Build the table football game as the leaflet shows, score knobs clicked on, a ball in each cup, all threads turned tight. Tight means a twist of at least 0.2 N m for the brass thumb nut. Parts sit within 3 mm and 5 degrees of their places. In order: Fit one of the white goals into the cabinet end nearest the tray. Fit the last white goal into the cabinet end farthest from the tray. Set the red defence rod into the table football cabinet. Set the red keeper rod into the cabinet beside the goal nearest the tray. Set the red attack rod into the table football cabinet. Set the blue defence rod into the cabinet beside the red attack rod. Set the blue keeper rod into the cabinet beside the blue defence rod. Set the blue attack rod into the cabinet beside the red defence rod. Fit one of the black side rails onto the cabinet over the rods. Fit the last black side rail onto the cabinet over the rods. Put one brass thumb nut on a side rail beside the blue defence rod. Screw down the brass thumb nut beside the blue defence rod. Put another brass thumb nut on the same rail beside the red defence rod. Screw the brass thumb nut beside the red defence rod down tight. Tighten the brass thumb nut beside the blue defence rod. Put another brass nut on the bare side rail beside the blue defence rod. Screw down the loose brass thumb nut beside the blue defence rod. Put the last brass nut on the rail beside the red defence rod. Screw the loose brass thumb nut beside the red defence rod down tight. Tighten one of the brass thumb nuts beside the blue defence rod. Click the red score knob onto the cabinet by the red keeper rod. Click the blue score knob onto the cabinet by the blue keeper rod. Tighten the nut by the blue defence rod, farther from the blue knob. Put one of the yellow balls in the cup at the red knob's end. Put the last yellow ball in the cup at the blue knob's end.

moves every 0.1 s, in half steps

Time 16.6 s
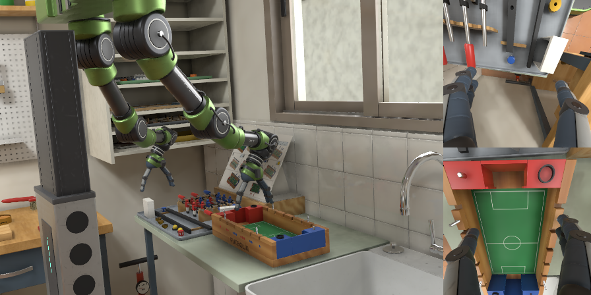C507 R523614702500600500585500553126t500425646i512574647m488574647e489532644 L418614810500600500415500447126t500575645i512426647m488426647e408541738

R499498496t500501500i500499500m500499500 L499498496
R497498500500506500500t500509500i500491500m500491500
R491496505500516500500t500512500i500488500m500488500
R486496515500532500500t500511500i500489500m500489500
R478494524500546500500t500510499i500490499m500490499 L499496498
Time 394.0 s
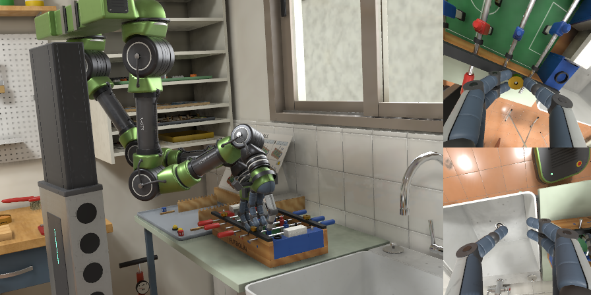C507 R524597579500600500459500591031t500476645i512524646m488524646e441572623 L520617639502600498573497432018t500518646i512483647m488483647e427558687

Lt500476487i500519491m500520491
hold
L497498500t500478490i500518493
L496498498500512497500t500476489i500519492m500521491
L496498498500524497500t500474487i500521491m500523490
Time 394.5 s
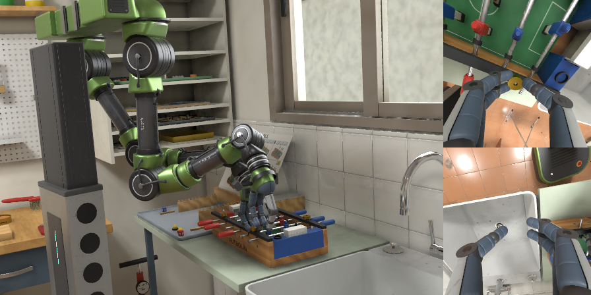C507 R524597579500600500459500591031t500476645i512524646m488524646e441572623 L520617639502600498571497430015t500516644i512485646m488483646e427558687

L496498498499536498500
L497498500500540500500
L497498500500542500500t500475487
L496498501499542498500
L498496501499540498500t500476488i500520491m500520491
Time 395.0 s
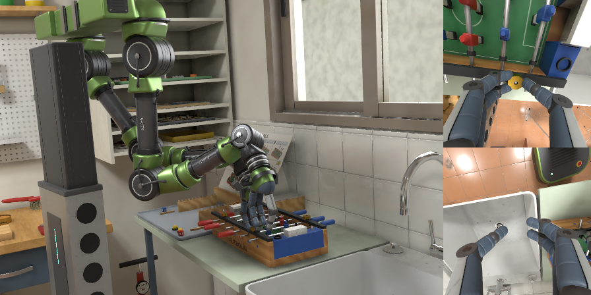C507 R524597578500600500459500591031t500476645i512524646m488524646e441572623 L520617639502600498548497412013t500516644i512485646m488486646e430556687

L498498501499540498500
L498498501500530500500t500477488m500517492
hold
hold
hold
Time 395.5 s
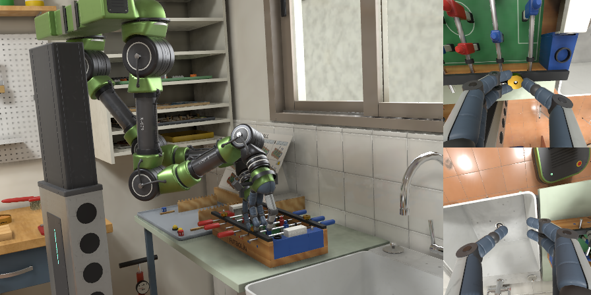C507 R524597578500600500459500591031t500476645i512524646m488524646e441572623 L520617639501600497533497406013t500515644i512484646m488487645e432554687

L501498502499502498500
L501498502499504498500
L500498503499516498500
L500498503500530500500
L500498503500538500500t500476488i500522490
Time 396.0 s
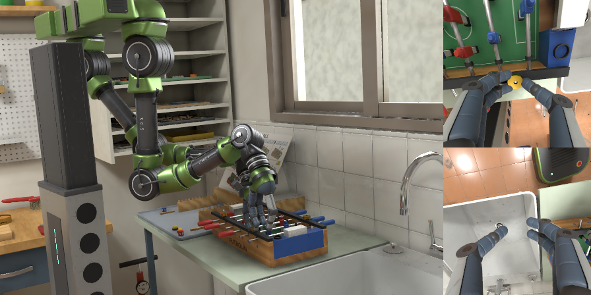C507 R524597578500600500459500591031t500476645i512524646m488524646e441572623 L519617639501600497524497403013t500515644i512483646m488487645e434554687

L501498502500540500500
L501498502499528498500
L498498501500494500500i500525490m500516493
hold
hold
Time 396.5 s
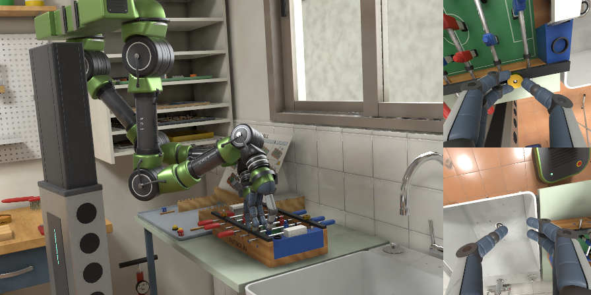C507 R524597578500600500459500591031t500476645i512524646m488524646e441572623 L519617639500600497517497402013t500515644i512482646m488488645e435552687

hold
hold
L497498500
hold
hold
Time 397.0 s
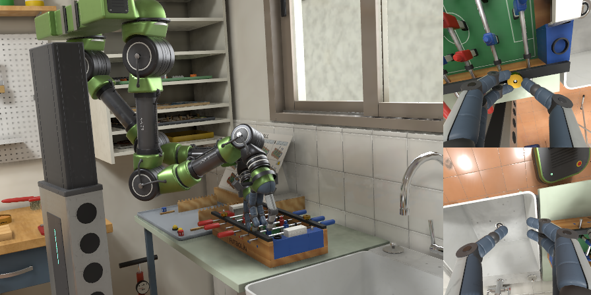C507 R524597579500600500459500591031t500476645i512524646m488524646e441572623 L519617639500600498518498402013t500515644i512482646m488488645e435553687

hold
Lt500480491i500521492m500512495
L498498501t500492497i500508497m500505498
Lt500501500i500499500m500499500
Lt500502500i500498500m500498500
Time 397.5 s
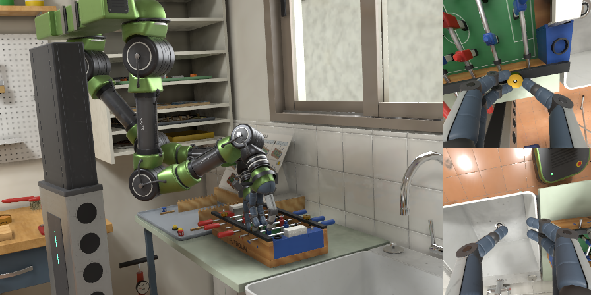C507 R524597578500600500459500591031t500476645i512524646m488524646e441572623 L519617639500600497518498402016t500517644i512481646m488486646e435553687

Lt500503500i500497500m500497500
L500500503t500503500i500497500m500497500
hold
Lt500501500
Li500498501m500499500
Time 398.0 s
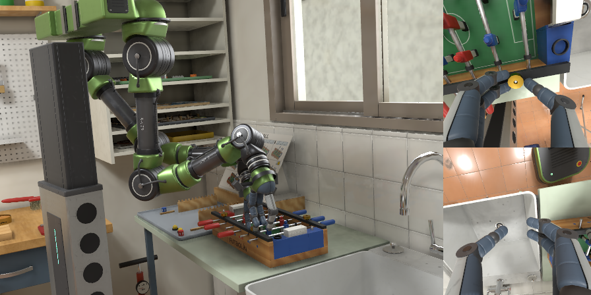C507 R524597578500600500459500591031t500476645i512524646m488524646e441572623 L519617639500600497518497402022t500520644i512479646m488483646e435552687

L497498500i500497501
Lm500499499
Li500499500
L497498500500498500500i500501500m500500499
L501498502499480498500i500502500
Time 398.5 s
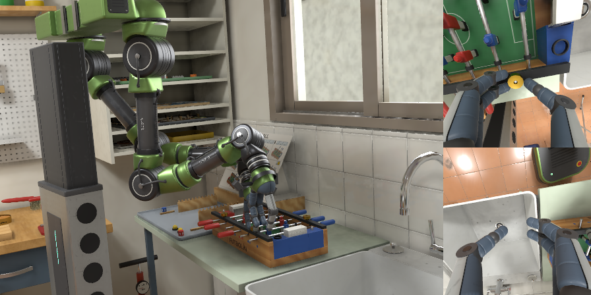C507 R524597578500600500459500591031t500476645i512524646m488524646e441572623 L519617639500600497519497402023t500520644i512477647m488482645e435553687

L503498503499458498500
L503498503499442498500m500501500
L500498503499436498500
L498498501499436498500m500502500
L496498498500436500500
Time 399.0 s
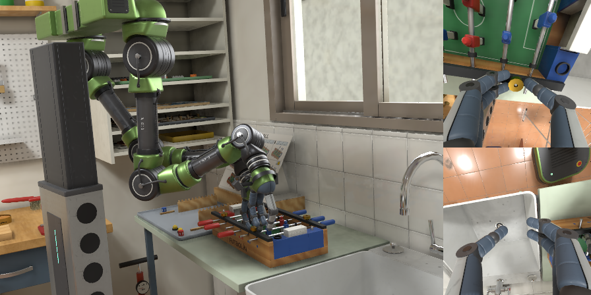C507 R524597579500600500459500591031t500476645i512524646m488524646e441572623 L521617640502600497558496418022t500520644i512480646m488481646e430556688

L495498497500434500500i500498500
L496500498500436500500t500503501i500499500m500499501
L497498500499454498500t500502501
Lm500498501
L498500501500492500500
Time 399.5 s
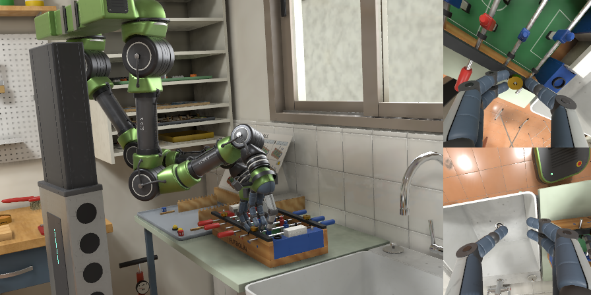C507 R524597578500600500459500591031t500476645i512524646m488524646e441572623 L520617640503600497582496443026t500522645i512479646m488479647e426559687

hold
hold
hold
L494500500t500496501i500504501m500506500
hold
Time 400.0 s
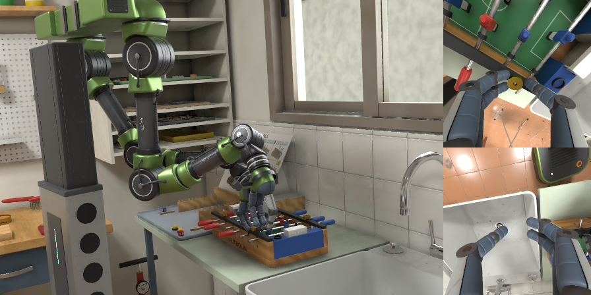C507 R524597578500600500459500591031t500476645i512524646m488524646e441572623 L520617640503600498582497443023t500520646i512480647m488480647e426558687

L493500498t500495500i500504500m500501499
L496500498500502500500t500495500i500505500m500500499
L496500498500514500500t500493497i500505498m500507497
L497500500500528500500t500485493i500511496m500515495
L497500500499538498500t500477488i500517492m500521492
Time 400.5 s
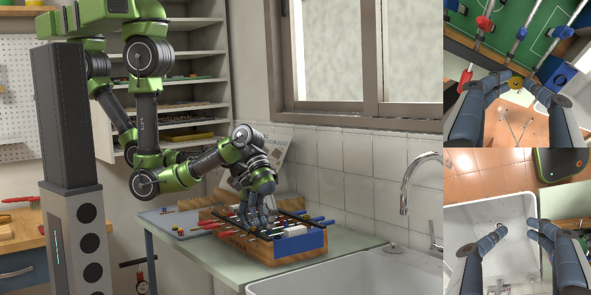C507 R524597578500600500459500591031t500476645i512524646m488524646e441572623 L520617639502600498576497435016t500517645i512484646m488483646e426558687

L497498500499542498500t500477488i500517493
L496498498499542498500t500476487i500519492m500520492
L496498498500542500500t500475487i500520492m500521492
L497498500500542500500t500474487
L497498500500542500500t500475487i500522491
